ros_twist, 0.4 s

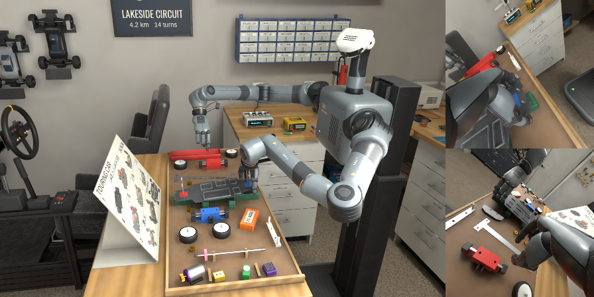R 605 -191 136, 0 0 -100, -4 100 0, 13, tips 16 26 123, 25 68 124, 6 43 75, -13 40 67. L 434 53 65, -7 6 -100, -3 100 6, 62, tips 17 -7 124, 27 -87 125, 6 -83 124, -16 -88 121. Base. Camera 670 1166 737, -10 -91 -41, -99 10 1

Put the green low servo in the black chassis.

right_twist: {linear: {x: 0.000, y: 0.000, z: 0.000}, angular: {x: 0.00, y: 0.00, z: 0.00}}
right_gripper: {position: 0.014}
right_thumb: {thumb_x: 0.000, thumb_y: 0.000, thumb_z: 0.000}
right_index: {index_x: 0.000, index_y: 0.000, index_z: 0.000}
right_middle: {middle_x: 0.000, middle_y: 0.000, middle_z: 0.000}
right_ring: {ring_x: 0.000, ring_y: 0.000, ring_z: 0.000}
left_twist: {linear: {x: 0.001, y: -0.021, z: -0.032}, angular: {x: -0.07, y: -0.14, z: 0.07}}
left_gripper: {position: 0.047}
left_thumb: {thumb_x: 0.000, thumb_y: 0.010, thumb_z: 0.002}
left_index: {index_x: 0.000, index_y: -0.007, index_z: 0.000}
left_middle: {middle_x: 0.000, middle_y: -0.005, middle_z: 0.000}
left_ring: {ring_x: 0.000, ring_y: -0.003, ring_z: 0.000}
cmd_vel: {linear: {x: 0.000, y: 0.000}, angular: {z: 0.000}}
